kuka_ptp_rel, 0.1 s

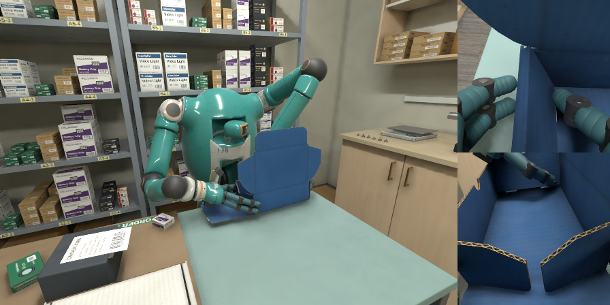R joints 32 25 -3 96 -86 84 -152, 452 -76 36, 1 94 -33, 100 -1 2, 126, tips 0 -78 144, 12 75 146, -12 75 146. L joints 124 36 -135 131 -154 72 60, 483 125 35, 82 2 -58, 2 -100 0, 31, tips 0 25 146, 12 -23 146, -12 -23 146. Torso joints 477. Base. Camera 1036 -342 392, -90 33 -30, 35 94 -3

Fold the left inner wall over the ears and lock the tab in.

R: PTP_REL {A1 0.66, A2 0.01, A3 0.04, A4 -0.83, A5 0.07, A6 0.09, A7 -0.28}
R: GRIP(120.9)
R: SET_index({index_x 0.0, index_y 1.2, index_z -0.1})
L: PTP_REL {A1 -0.43, A2 0.79, A3 0.77, A4 -0.62, A5 0.13, A6 -0.29, A7 -1.37}
L: GRIP(31.0)
